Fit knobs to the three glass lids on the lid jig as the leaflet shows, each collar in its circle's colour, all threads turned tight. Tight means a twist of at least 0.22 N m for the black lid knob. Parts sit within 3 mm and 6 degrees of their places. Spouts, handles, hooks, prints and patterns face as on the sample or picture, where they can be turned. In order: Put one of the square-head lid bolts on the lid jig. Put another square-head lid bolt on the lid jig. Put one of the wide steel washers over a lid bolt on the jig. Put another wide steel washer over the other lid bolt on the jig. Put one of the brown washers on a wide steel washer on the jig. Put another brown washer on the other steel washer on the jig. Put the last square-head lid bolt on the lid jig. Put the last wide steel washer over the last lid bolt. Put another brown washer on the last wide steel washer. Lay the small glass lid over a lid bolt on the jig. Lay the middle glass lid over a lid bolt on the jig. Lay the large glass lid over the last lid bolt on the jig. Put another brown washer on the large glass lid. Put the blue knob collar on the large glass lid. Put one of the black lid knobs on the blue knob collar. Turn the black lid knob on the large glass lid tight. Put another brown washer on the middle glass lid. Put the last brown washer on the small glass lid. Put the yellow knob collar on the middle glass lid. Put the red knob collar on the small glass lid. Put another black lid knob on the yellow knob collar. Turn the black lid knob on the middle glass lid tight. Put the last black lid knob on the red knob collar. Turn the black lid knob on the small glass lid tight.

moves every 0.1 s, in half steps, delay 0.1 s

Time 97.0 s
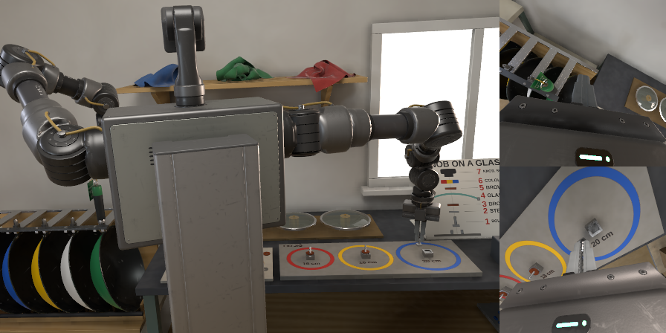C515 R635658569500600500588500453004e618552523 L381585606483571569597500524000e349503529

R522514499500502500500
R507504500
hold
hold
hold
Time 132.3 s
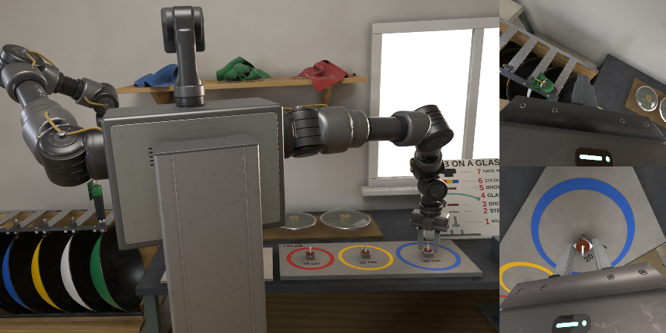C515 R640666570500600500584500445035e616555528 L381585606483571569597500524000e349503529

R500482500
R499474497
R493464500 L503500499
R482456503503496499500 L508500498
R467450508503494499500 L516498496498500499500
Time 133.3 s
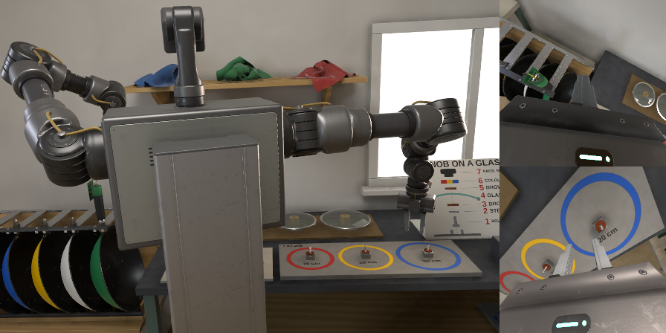C515 R626648573501600505588502452035e620548516 L388584605484572567597500523000e354501532

R399446526510486499500 L552496494494502499500
R397446525510486499500 L553498492494502499500
R396446526510484499500 L552496494494502499500e546484513
R397446525510484499500 L551498493494502499500
R399446526510484499500 L551496493494502499500
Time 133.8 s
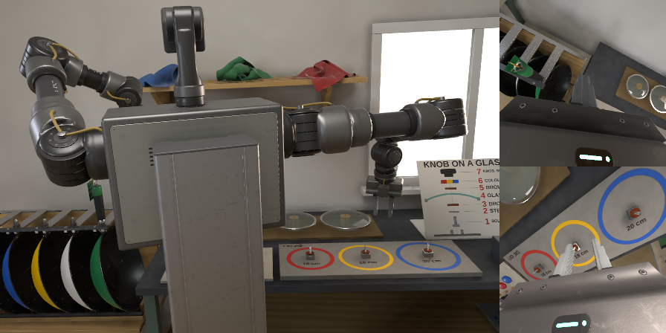C515 R601635579502599514593503463035e620547516 L401584603486576563598500521000e364499536

R399446526510486499500 L552496491494502499500
R397446525510486499500 L552496494494502499500
R399448526508486498500 L551498493494502499500
R408452522507486500500e475494569 L547498495494502499500e523498509
R423460519507488500500e476482560 L538498495e532492505
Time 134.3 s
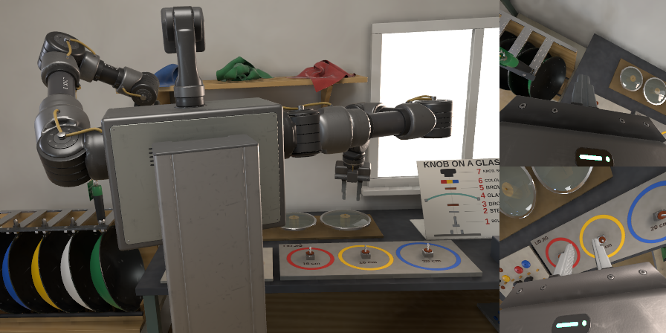C515 R573620586501597524597504477035e615548531 L415583601488580559598501519000e376496540

R437466516505490499500e479470548 L530498497497500498500
R442470512505492499500e477468547 L529498494
R431462515505490499500e468460558 L536496494496502500500
R413454520508488498500e455448571 L544498493496502500500
R399446526510484499500e440428578 L550496495494502499500
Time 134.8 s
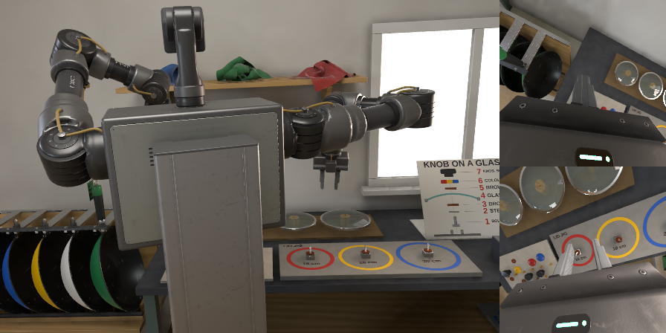C515 R559613589500596528599504484035e610541542 L422583600489582557598500519000e382495540

R397446525510484499500e428414574 L550498495494502499500
R395444524510484499500e419398566 L553496492494502499500
R395444524510486499500e409396560 L552496491494502499500
R398444523510486499500e409412551 L552496491494502499500
R397444525510484499500e407422542 L552496494494502499500
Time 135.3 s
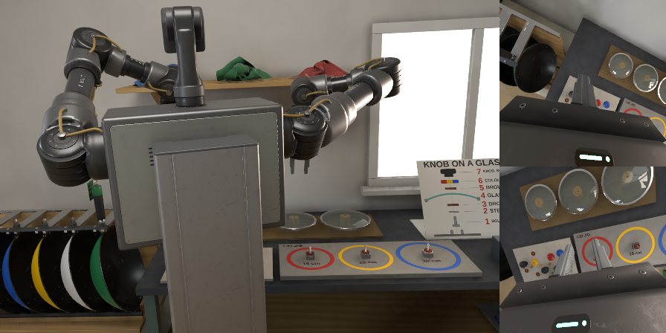C515 R534599596498593537600503498035e592519560 L435582599490585553598500517000e392494542

R397446525510484499500e403422533 L553496492494502499500
R400446524510486499500e404428524 L551496493494502499500
R409450520508486498500 L546496493495502497500
R421458516508488498500 L539498493497502498500
R441468514507492500500 L528498496497502498500
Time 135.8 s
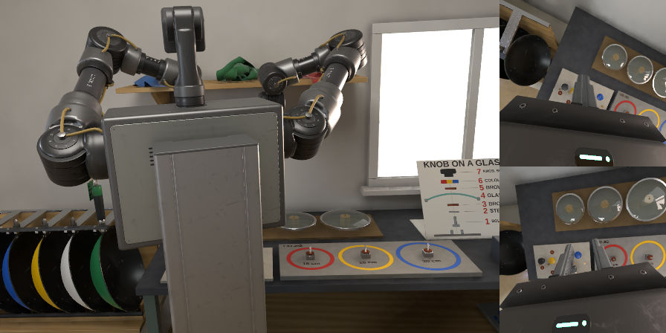C515 R509586602495590544599501510035e569501568 L448581597492587548599500516000e402494542

R456476511504494500500 L523500497
R475486506502496501500 L514500499
hold
hold
hold
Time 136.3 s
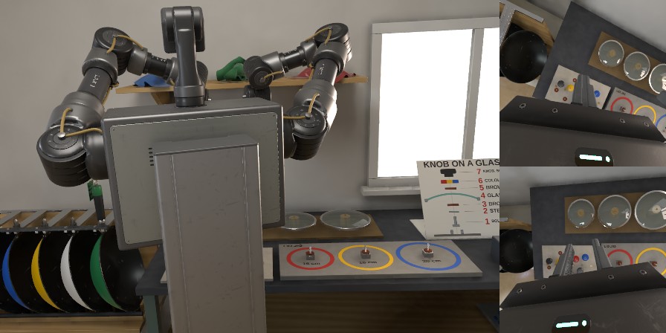C515 R499581604493588546599500515035e560497569 L453581596493588547599500515000e406495543

hold
B501500498
B503500488
B506500472
R503500502 L503500502499500502500 B510500456
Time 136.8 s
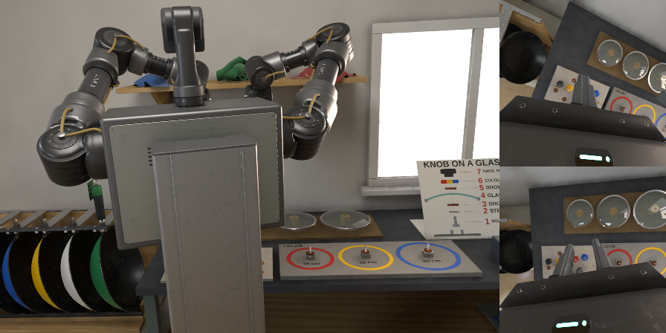C515 R502581604494588546599500513035e562498569 L455581597495588547599499513000e406495544

R508500502 L506500501 B513499444
L506500501 B515499435
L504500500 B516499429
R501500498 B517499429
B516499432
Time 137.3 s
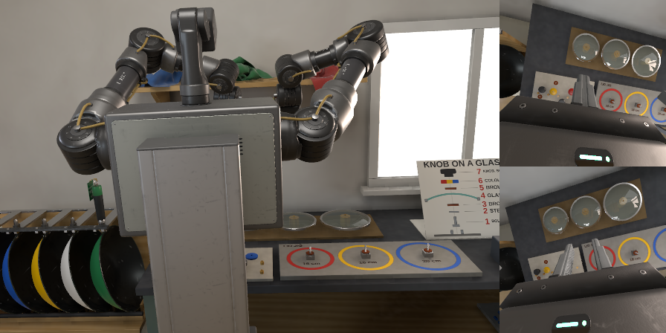C515 R533581600504588547600500490035e581498554 L486581604505588547600500490000e424495562

B514499439
R498500499 B511499451
B508500465
B505500481
R493498500 L493498500
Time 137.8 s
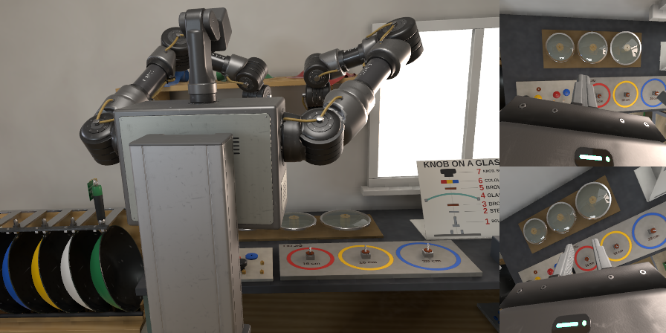C515 R556581592513588545596501472035e596498536 L511581605513588545596500472000e445495575

R492498502
R495498501 L493500500
L498500499
hold
hold
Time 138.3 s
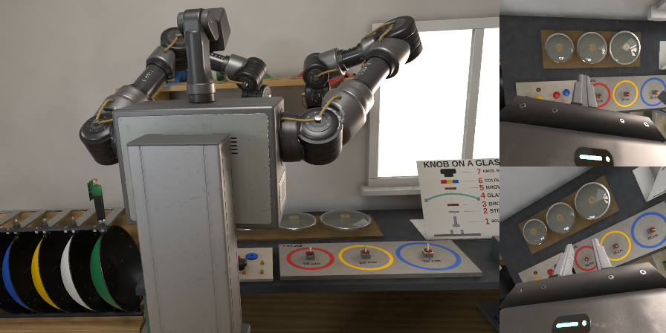C515 R556581592513588545596500472035e597498535 L510580605513588545596500472000e445495576

hold
hold
hold
R500504500 L500504500
R500514500e500514500 L500514500e500514500
